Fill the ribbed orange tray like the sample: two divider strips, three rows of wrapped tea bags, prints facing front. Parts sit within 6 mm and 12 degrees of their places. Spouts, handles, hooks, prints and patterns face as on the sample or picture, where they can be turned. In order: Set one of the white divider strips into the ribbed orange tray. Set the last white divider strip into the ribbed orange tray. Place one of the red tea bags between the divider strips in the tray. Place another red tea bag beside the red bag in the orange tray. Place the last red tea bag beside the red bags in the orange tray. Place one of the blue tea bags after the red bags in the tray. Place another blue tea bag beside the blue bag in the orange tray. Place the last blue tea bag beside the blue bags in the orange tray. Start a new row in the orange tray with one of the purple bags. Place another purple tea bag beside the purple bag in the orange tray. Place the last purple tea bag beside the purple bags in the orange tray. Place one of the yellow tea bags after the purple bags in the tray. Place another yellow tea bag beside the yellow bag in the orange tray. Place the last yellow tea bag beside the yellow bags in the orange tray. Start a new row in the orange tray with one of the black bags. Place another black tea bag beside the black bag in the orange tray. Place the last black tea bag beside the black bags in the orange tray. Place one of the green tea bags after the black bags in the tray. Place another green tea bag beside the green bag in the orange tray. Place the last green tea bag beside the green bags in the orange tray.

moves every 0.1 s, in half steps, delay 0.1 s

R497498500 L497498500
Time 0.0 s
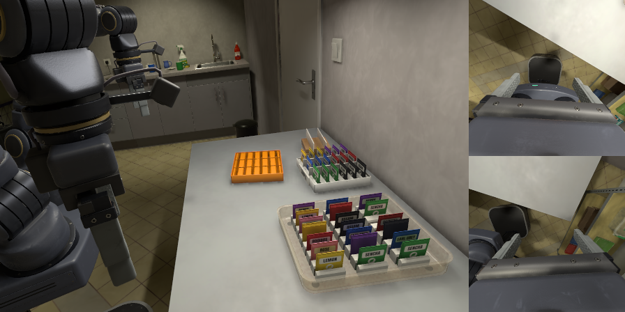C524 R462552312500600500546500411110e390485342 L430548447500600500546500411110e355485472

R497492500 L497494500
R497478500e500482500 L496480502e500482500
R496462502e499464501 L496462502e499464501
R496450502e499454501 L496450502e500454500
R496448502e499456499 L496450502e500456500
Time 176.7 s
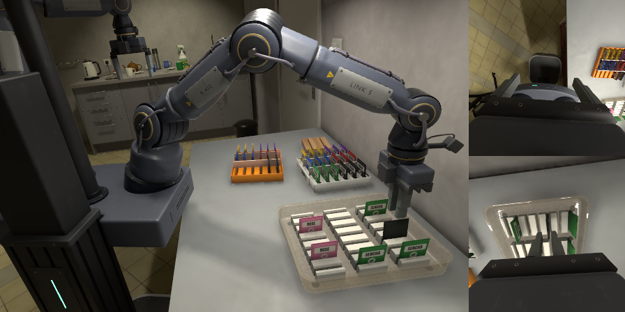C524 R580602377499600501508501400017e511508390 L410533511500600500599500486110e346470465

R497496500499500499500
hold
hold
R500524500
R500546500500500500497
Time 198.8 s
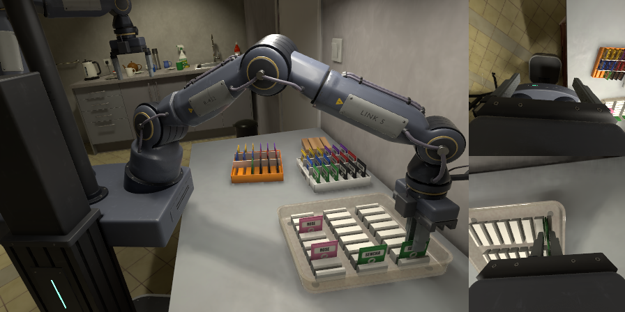C524 R581611361500600500508500400007e515518387 L410533511500600500599500486110e346470465

R497498500500500500497
hold
hold
hold
R499466499
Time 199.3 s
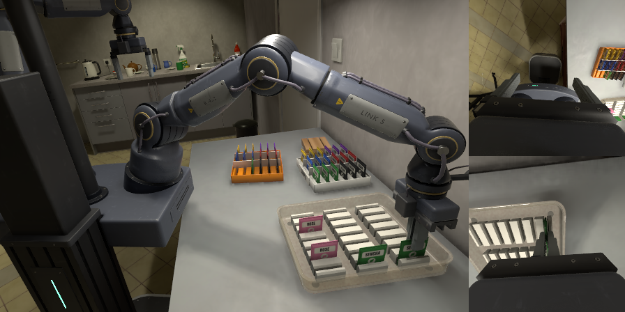C524 R581611361500600500508500400004e515518387 L410533511500600500599500486110e346470465

R497430500500500500507
R495404506500502500500
R486404517500508500500
R465430544500520500500
R442462571500532500500
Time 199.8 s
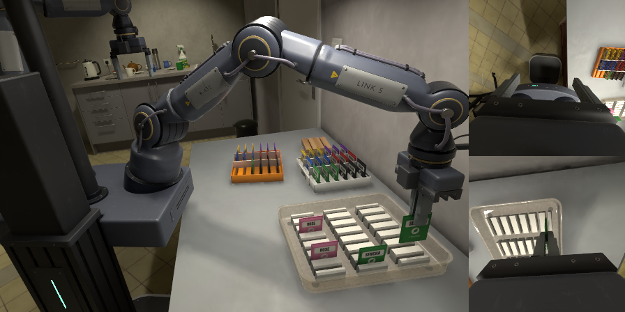C524 R580592364501600500503500400004e510504392 L410533511500600500599500486110e346470465

R431488586500538500500e464422565
R429498587501540501500
R431500586501540501500
R431500586501540501500
R432500584501540501500
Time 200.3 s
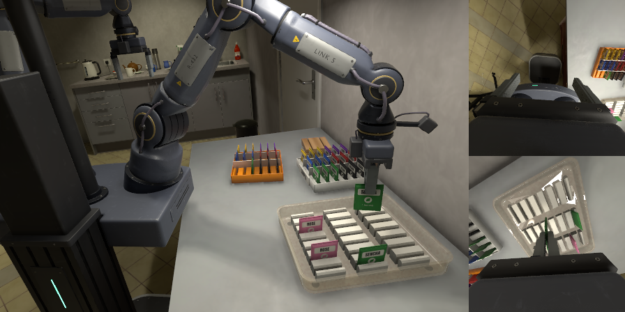C524 R562590387500600500468500405004e499486408 L410533511500600500599500486110e346470465

R432502584500540500500
R431500586500540500500
R431500586500538500500
R431500586501540501500
R431500586501540501500
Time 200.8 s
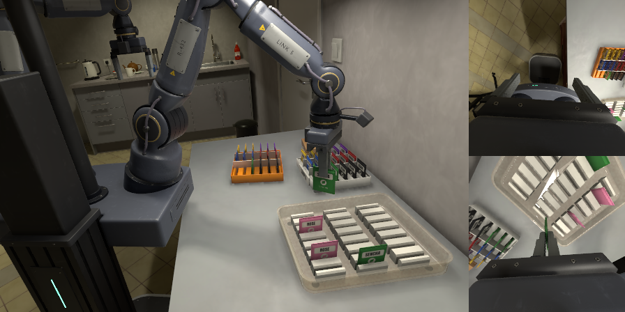C524 R544590410501600499436500423004e487476418 L410533511500600500599500486110e346470465

R432500584501540501500
R432500584500540500500
R431500586500540500500
R432500584500540500500
R432502584503540500500
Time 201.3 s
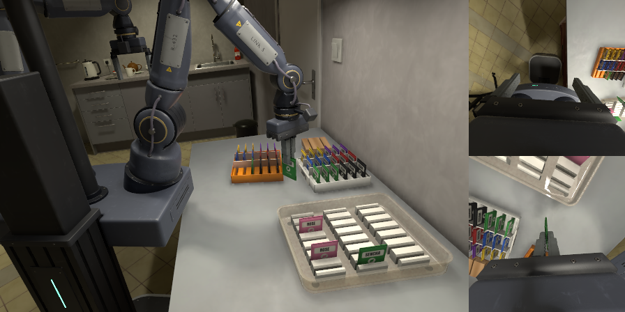C524 R527591434500600499413500451004e477472421 L410533511500600500599500486110e346470465

R432502584503540500500
R433500583501540501500
R431500586500542500500
R432502584500542500500
R433500583501540501500
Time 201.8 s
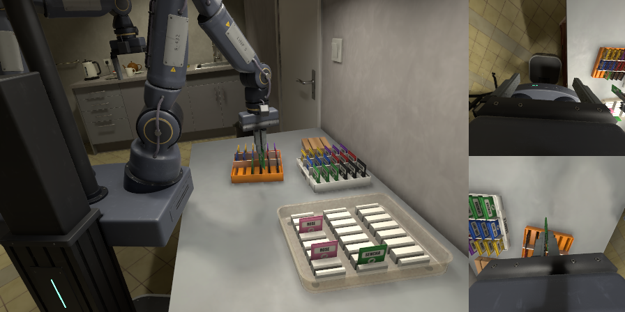C524 R509591457500600499401500486004e477471421 L410533511500600500599500486110e346470465

R442500571501534501500
R456500552500526500500
R476500529501516499500
hold
R497498497501502501500
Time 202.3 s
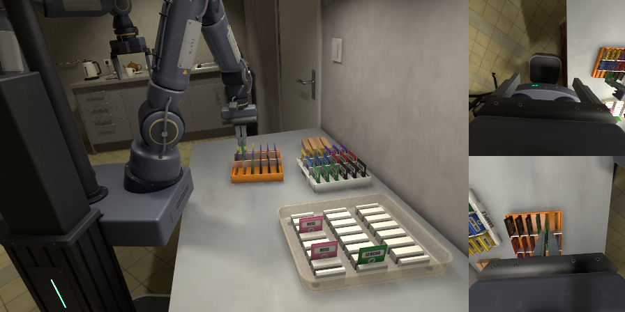C524 R498592472501600500400501509004e482473423 L410533511500600500599500486110e346470465

hold
hold
R500514500
R497530500
R497540500
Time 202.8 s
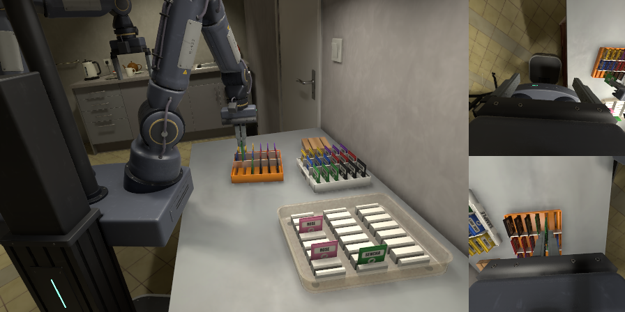C524 R498594472500600500400500509004e485475425 L410533511500600500599500486110e346470465

R499540499e522512532
R497534500e508506541
R497524503e501504540
R499524501e505506535
R500526500e507508534
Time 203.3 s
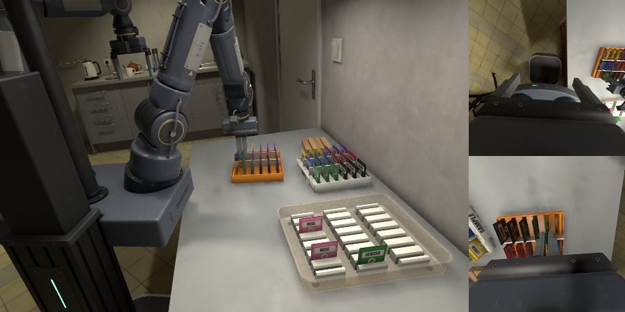C524 R498603472500600500400500509004e489478434 L410533511500600500599500486110e346470465

R500526497e508510532
R497524497e507510531
R497518497e505508524
R499512499e503506517
R499506499
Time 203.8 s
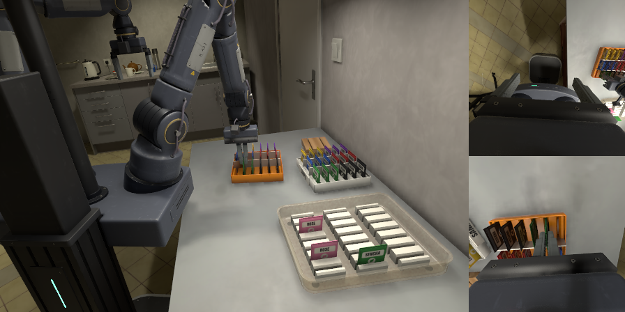C524 R498610472500600500400500509004e491480441 L410533511500600500599500486110e346470465

hold
hold
R499498499500500500513
hold
hold
